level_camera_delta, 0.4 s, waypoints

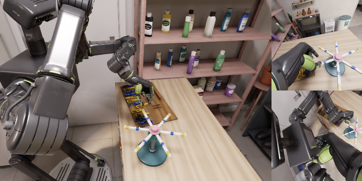R -245 233 541, -82 56 11, 50 60 62, 49, tips 15 15 124, 21 79 125, 4 79 125, -12 80 122, -27 82 110. L 57 513 615, 16 90 -40, -94 1 -35, 10, tips 15 -29 124, 15 -65 126, 6 -44 74, -10 -40 67, -21 -39 60. Base. Camera 759, 1 59 81, 100 -2 0

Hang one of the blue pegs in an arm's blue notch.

R493499497500500499501t500500500i500500500m500500500r500500500l500500500 L494498498500500499501t500500500i500500500m500500500r499500500l500500500 B466460575
